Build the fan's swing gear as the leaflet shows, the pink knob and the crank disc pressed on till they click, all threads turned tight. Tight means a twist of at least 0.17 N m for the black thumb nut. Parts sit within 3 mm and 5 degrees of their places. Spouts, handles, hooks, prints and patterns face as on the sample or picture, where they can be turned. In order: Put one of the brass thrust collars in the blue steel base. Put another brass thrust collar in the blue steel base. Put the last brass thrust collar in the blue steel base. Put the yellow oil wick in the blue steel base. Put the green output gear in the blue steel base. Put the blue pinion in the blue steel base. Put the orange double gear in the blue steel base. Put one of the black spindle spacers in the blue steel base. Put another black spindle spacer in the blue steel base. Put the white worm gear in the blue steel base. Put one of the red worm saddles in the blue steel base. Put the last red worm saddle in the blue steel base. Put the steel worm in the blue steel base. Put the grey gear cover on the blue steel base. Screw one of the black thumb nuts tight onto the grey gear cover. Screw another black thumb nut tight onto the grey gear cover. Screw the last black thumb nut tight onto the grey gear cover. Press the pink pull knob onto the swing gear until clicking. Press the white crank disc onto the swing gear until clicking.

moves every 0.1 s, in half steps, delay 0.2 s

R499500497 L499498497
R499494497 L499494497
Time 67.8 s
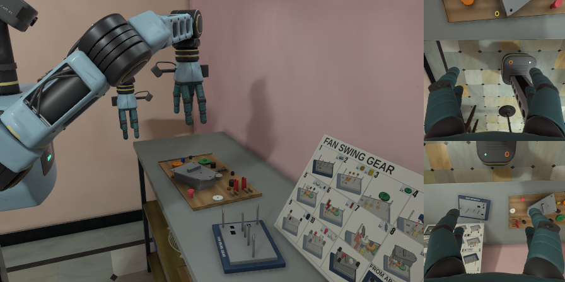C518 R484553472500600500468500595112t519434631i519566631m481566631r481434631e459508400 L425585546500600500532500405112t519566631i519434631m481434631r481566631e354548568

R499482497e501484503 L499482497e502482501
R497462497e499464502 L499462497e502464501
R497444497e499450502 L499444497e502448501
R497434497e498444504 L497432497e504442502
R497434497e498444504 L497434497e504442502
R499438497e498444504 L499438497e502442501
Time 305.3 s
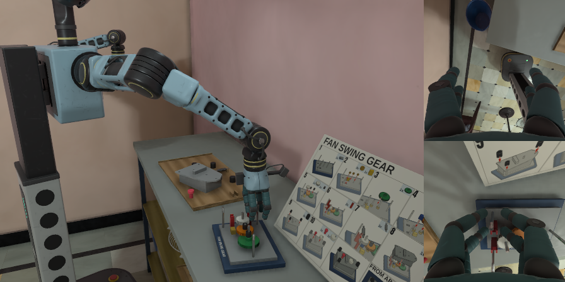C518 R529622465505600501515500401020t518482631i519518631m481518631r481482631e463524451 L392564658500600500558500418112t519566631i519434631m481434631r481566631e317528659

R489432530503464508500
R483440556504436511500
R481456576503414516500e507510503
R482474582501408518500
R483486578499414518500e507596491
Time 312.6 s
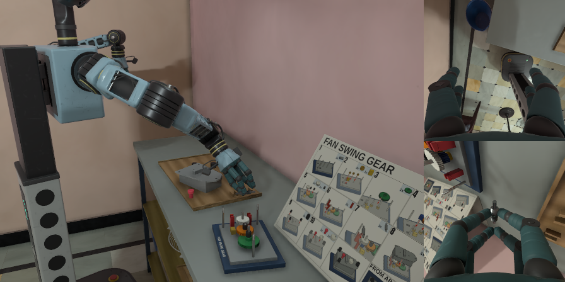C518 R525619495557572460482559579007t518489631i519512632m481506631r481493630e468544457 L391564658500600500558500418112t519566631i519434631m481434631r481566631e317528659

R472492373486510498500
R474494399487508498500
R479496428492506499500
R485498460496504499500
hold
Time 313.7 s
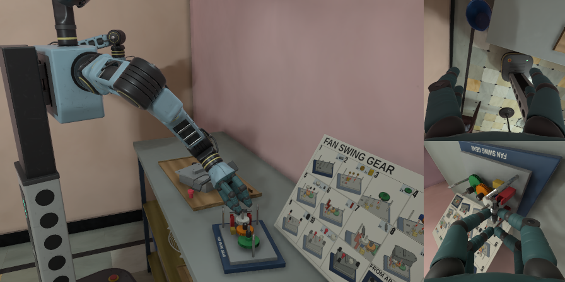C518 R519617466555566448489567573007t518489631i519512632m481506631r481493630e458529447 L391564658500600500558500418112t519566631i519434631m481434631r481566631e317528659

R496506501500496498500
R496510499
R496510499
R498508498
R498506500
R498506500
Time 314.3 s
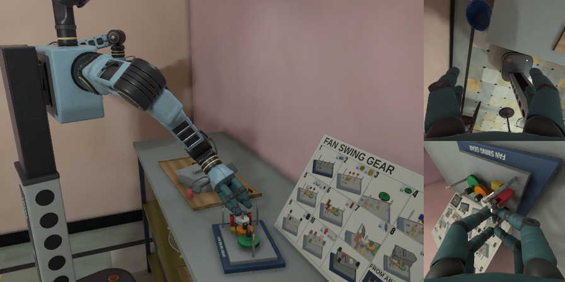C518 R519619466557565449488567573007t518489631i519512632m481506631r481493630e459530447 L391564658500600500558500418112t519566631i519434631m481434631r481566631e317528659

R498506500
hold
hold
hold
hold
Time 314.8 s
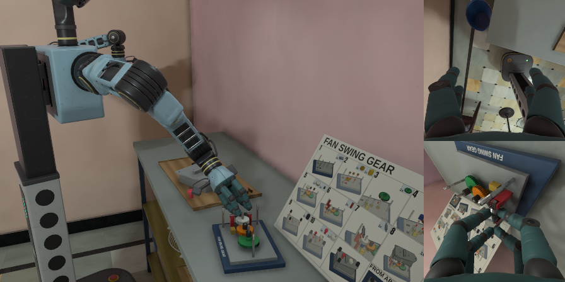C518 R519620466557565449488567573007t518489631i519512632m481506631r481493630e459531447 L391564658500600500558500418112t519566631i519434631m481434631r481566631e317528659

Rt500502499i500496498m500498499r500502499
Rt500501500i500501500m500501500r500501500
Rt500498500i500502500m500502500r500498500
Rt500496500i500504500m500504500r500496500
Rt500492500i500506500m500509500r500492500
Rt500495499i500504499m500509500r500492500
Ri500502499
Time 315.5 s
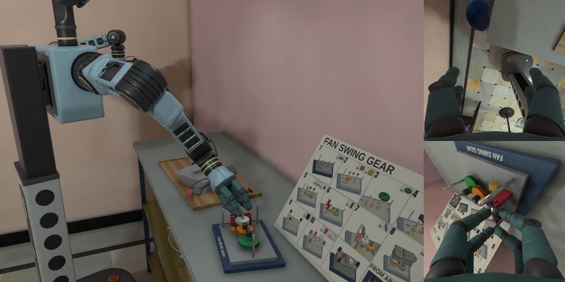C518 R519620466557565449488567573011t518487631i519515632m481508631r481491630e459531447 L391564658500600500558500418112t519566631i519434631m481434631r481566631e317528659

Rm500504500
R498498500i500499500
R496494501
R494488503
R492478503t500500501r500499501
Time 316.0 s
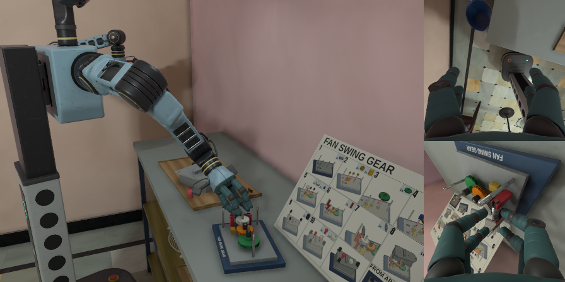C518 R519620466557565449488567573020t518482630i519518631m481517631r481483630e459531447 L391564658500600500558500418112t519566631i519434631m481434631r481566631e317528659

R493468505
R492456503
R494452503
R494452503
R496462503
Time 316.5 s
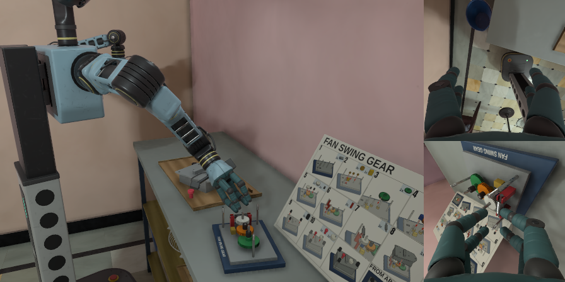C518 R518616467557565449488567573019t518482631i519517631m481518631r481482631e458528446 L391564658500600500558500418112t519566631i519434631m481434631r481566631e317528659

hold
hold
hold
hold
R490498514505498503500t500497500i500504500m500504500r500497500e495504497
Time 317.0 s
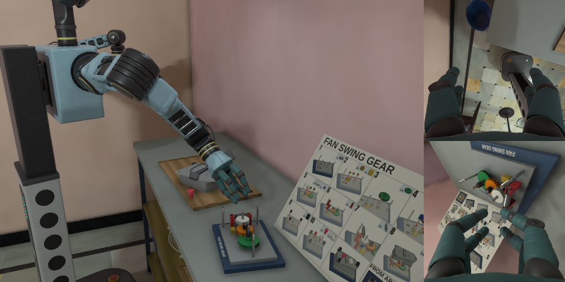C518 R518609467557565449488567573019t518482631i519517631m481518631r481482631e456524445 L391564658500600500558500418112t519566631i519434631m481434631r481566631e317528659

R482500534509494506500
R469500568519490513500i500503500m500503500
R458500597524488520500
R448500621529484527500
R444502632530482533500
R441504638529478538500
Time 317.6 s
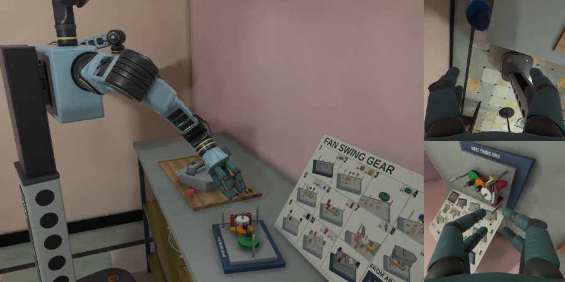C518 R514609476554572457481560577025t518479631i519521631m481521631r481479631e455525445 L391564658500600500558500418112t519566631i519434631m481434631r481566631e317528659

R441504638527476540500
R439504641525476540500
R441504640526474542500
R442506642524472545500
R441508640520472545500
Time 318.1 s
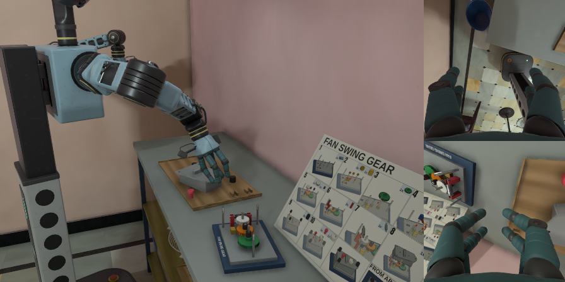C518 R502610503539590479458538583026t518479631i519521631m481521631r481479631e460530448 L391564658500600500558500418112t519566631i519434631m481434631r481566631e317528659

R443508638518470546500
R446510631514472544500e554562578
R456512607512476536500
R467512579507480527500
R480508546505488515500
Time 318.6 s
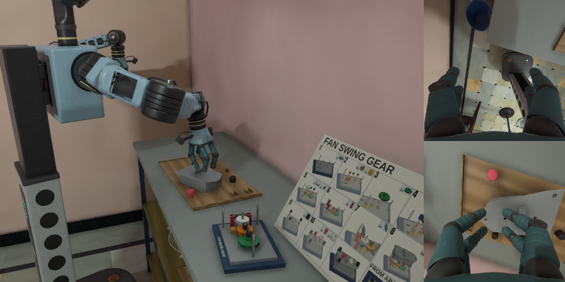C518 R491612531512599496436511576026t518479631i519521631m481521631r481479631e470543460 L391564658500600500558500418112t519566631i519434631m481434631r481566631e317528659

R488504522
hold
R498500500
hold
hold
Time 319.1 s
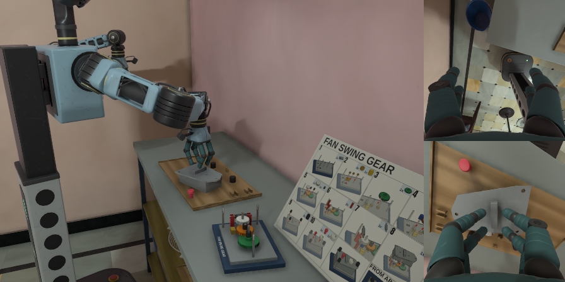C518 R486614542500600500429500570026t518479631i519521631m481521631r481479631e474548467 L391564658500600500558500418112t519566631i519434631m481434631r481566631e317528659

R500510498
R500522498
R500530498
R500532498
R500526498
R500518498
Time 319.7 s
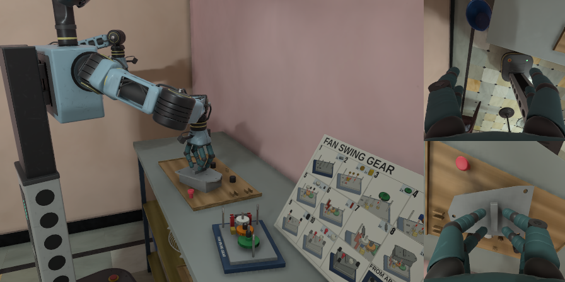C518 R486618542500600500429500570026t518479631i519521631m481521631r481479631e474549468 L391564658500600500558500418112t519566631i519434631m481434631r481566631e317528659

hold
hold
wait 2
Rt500506500i500495500m500495500r500506500
hold
Rt500506500i500495500r500506500
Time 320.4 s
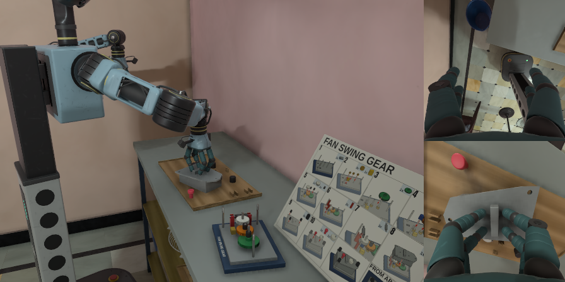C518 R487621542500600500429500570026t518479631i519521631m481521631r481479631e474550468 L391564658500600500558500418112t519566631i519434631m481434631r481566631e317528659

Rt500506500i500495500m500495500r500506500
Rt500506500i500495500m500495500r500506500
Rt500506500i500495500m500495500r500506500
Rt500504498i500495498m500496499r500505498
Rt500509495i500486493m500487494r500514493
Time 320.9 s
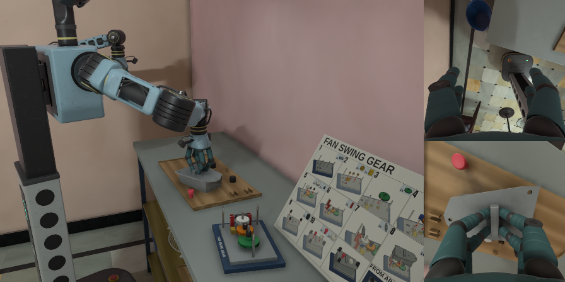C518 R487620542500600500429500570011t518487632i519515632m481515631r481487632e474550468 L391564658500600500558500418112t519566631i519434631m481434631r481566631e317528659

Rt500515492i500477488m500478489r500522488
Rt500516492i500476487m500476488r500524487
Rm500477488
hold
R498492500
R498482500i500477488
R502462489500502500500
R507440472500506500500
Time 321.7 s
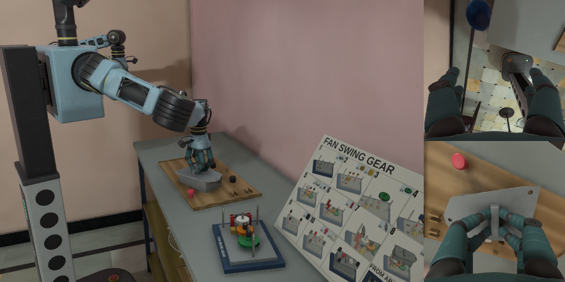C518 R487620542500600500429500570008t518489631i519513631m481513631r481489631e474550468 L391564658500600500558500418112t519566631i519434631m481434631r481566631e317528659

R517424444500510500500
R528422416500516500500
R536430392500522500500
R541440377500524500500
R544450370500526500500
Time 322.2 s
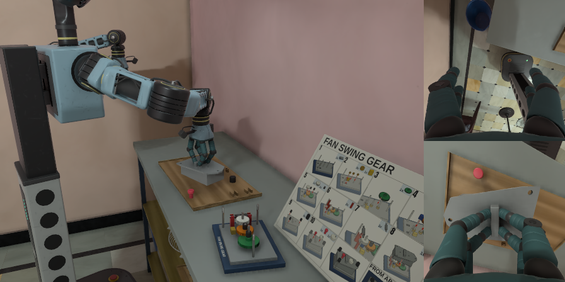C518 R490609533500600500433500574008t518489631i519513631m481513631r481489631e472543461 L391564658500600500558500418112t519566631i519434631m481434631r481566631e317528659

R546458368500526500500
R548464366500528500500
R548468366498528500500
R547472364498528500500
R545476364498528500500e447462475
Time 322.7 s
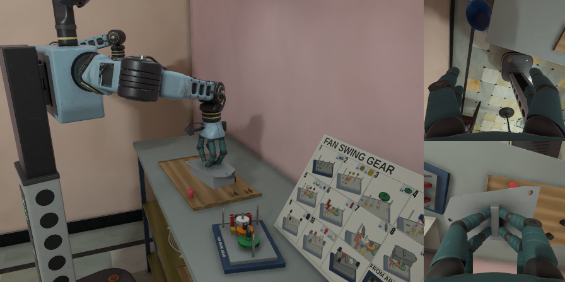C518 R499600507500600501448499585008t518489631i519513631m481513631r481489631e458527447 L392564658500600500558500418112t519566631i519434631m481434631r481566631e317528659

R545480362500528498500
R545484362500528498500
R547488362498528498500
R547490362498528498500
R546494366498526500500
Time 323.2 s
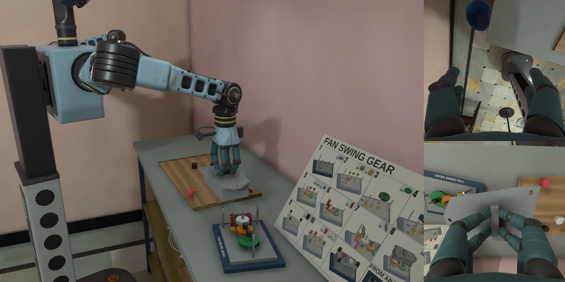C518 R509597480500600501465499594008t518489631i519513631m481513631r481489631e447518442 L392564658500600500558500418112t519566631i519434631m481434631r481566631e317528659

R542500371498526498500
R536506390498522498500
R528514416498518498500
R517514446
hold
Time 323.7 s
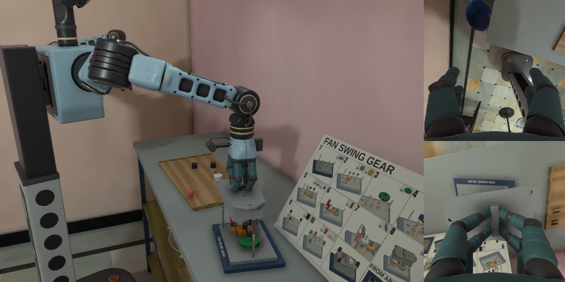C518 R517597457500600501481499598008t518489631i519513631m481513631r481489631e446518441 L392564658500600500558500418112t519566631i519434631m481434631r481566631e317528659

hold
hold
hold
hold
hold
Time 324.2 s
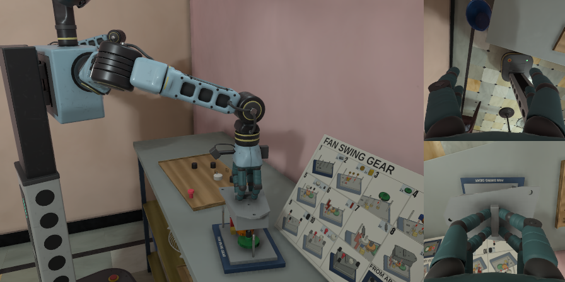C518 R520599450500600500485500599008t518489631i519513631m481513631r481489631e448519442 L392564658500600500558500418112t519566631i519434631m481434631r481566631e317528659

hold
hold
R496494501500502500500
R494494503
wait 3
R498500500500498500500
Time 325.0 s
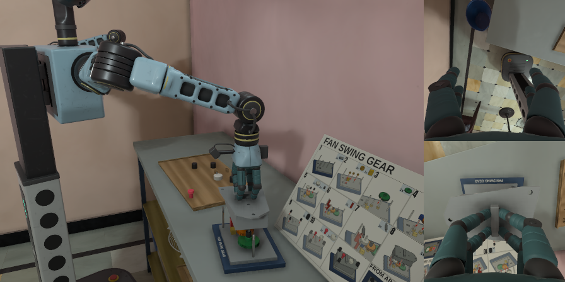C518 R520599450500600500486500599008t518489631i519513631m481513631r481489631e448519442 L392564658500600500558500418112t519566631i519434631m481434631r481566631e317528659

R500506498
R500518498
R500528500
R498536500
R498538500
R496536501
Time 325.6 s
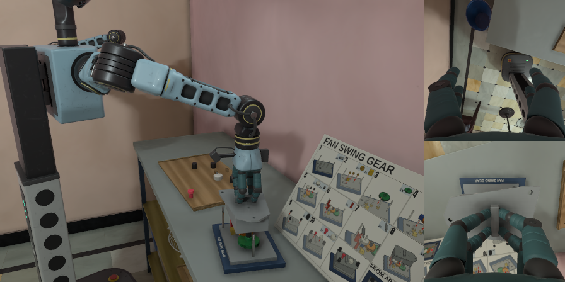C518 R520601450500600500485500599008t518489631i519513631m481513631r481489631e449520442 L392564658500600500558500418112t519566631i519434631m481434631r481566631e317528659

R496530501t500514493
R496522503
R496516501
R496510501
R498508500
